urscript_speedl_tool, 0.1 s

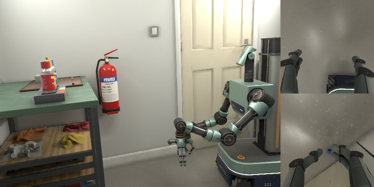R 411 998 2052, 10 98 17, -87 0 50, 22, tips 0 -20 145, 12 19 147, -12 19 146. L 222 724 1383, 0 100 0, -1 0 100, 126, tips 0 75 145, 12 -74 147, -12 -74 147. Base. Camera 1058, -1 20 98, 100 6 0

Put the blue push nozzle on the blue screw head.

speedl(in_tool([-0.028, 0.000, 0.013, -0.05, 0.13, -0.26]), a=5) # right
rq_move(210) # right
set_thumb([0.000, 0.000, 0.000]) # right
set_index([0.000, 0.000, 0.000]) # right
set_middle([0.000, 0.000, 0.000]) # right
speedl(in_tool([0.000, 0.000, 0.000, 0.00, 0.00, 0.00]), a=5) # left
rq_move(0) # left
set_thumb([0.000, 0.000, 0.000]) # left
set_index([0.000, 0.000, 0.000]) # left
set_middle([0.000, 0.000, 0.000]) # left
set_base([0.000, 0.000, 0.00])
